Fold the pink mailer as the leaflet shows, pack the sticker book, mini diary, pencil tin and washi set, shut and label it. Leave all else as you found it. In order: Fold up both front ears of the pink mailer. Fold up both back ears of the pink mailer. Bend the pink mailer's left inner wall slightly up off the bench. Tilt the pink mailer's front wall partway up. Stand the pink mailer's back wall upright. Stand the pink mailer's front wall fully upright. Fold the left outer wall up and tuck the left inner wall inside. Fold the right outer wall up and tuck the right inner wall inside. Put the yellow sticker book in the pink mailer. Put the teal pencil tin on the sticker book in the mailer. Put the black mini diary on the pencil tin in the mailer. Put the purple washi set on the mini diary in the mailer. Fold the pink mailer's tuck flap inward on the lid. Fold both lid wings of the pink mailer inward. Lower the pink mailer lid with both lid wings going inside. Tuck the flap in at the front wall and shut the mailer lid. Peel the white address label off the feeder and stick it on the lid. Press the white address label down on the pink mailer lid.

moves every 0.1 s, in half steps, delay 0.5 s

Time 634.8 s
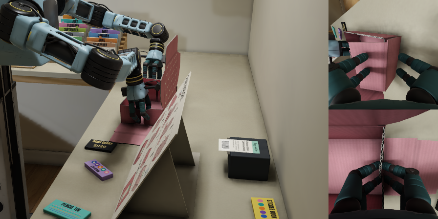C522 R486654609521598497480501402000t517490630i519503623m481507627r481493627e460586537 L491641666486576437516565574057t519536619i519463619m481463619r481537619e429589731

hold
hold
R496504498 L502508495517502496500t500489490i500512491m500511491r500488490
R496502498 L505516493532504492500t500495499i500508499m500508499r500492499
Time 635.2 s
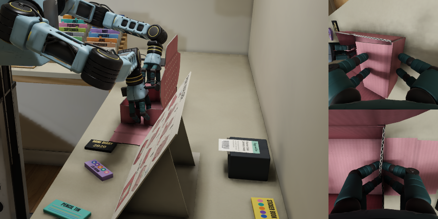C522 R486654609521598497480501402000t517490630i519503623m481507627r481493627e460586537 L490644662488583445517556581057t519536619i519463619m481464618r481537619e431588730

L505522493543504491500t500489496i500519494m500519494r500482494
R497502497 L502526495548502490500t500494500i500513497m500512497r500489498
L500530496549500489500t500495497i500508496m500507496r500493496
L500536496549500489500t500502499i500497499m500497499r500501499
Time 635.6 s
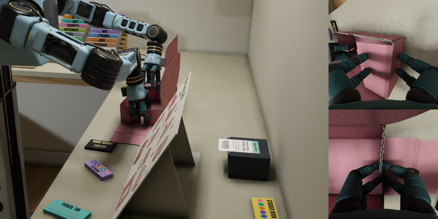C522 R486654609521598497480501402000t517490630i519503623m481507627r481493627e460586537 L490644662489583445517556581057t519536619i519463619m481464618r481536619e431588730

L499540497547500488500i500495501m500495501r500503501
L500542500544500489500t500503501i500496501m500496501
L500540504539500491500t500498498i500501498m500501498r500498498
L499538506531500494500
